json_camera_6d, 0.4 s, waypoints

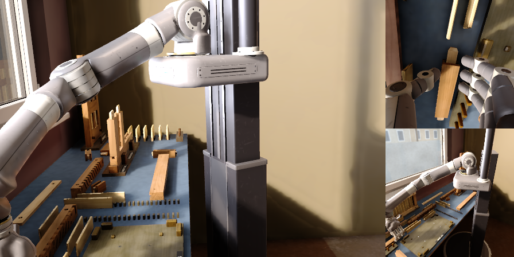R -330 357 711, 9 97 22, 99 -12 11, 38, tips 0 -30 175, 30 30 178, 0 31 178, -30 31 178. Base. Camera 529, -4 -98 -21
{"arm": {"position": [-0.330, 0.357, 0.711], "rotation": [-0.135, -0.206, 0.969, 0.987, -0.115, 0.113], "gripper": 0.038, "thumb": [0.000, -0.030, 0.175], "index": [0.030, 0.030, 0.178], "middle": [0.000, 0.031, 0.178], "ring": [-0.030, 0.031, 0.178]}, "base": [0.000, 0.000, 0.000]}

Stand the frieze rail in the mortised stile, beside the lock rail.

{"arm": {"position": [-0.331, 0.376, 0.716], "rotation": [-0.134, -0.204, 0.970, 0.987, -0.112, 0.113], "gripper": 0.041, "thumb": [0.000, -0.033, 0.176], "index": [0.030, 0.031, 0.178], "middle": [0.000, 0.031, 0.179], "ring": [-0.030, 0.031, 0.179]}, "base": [0.000, 0.000, 0.000]}
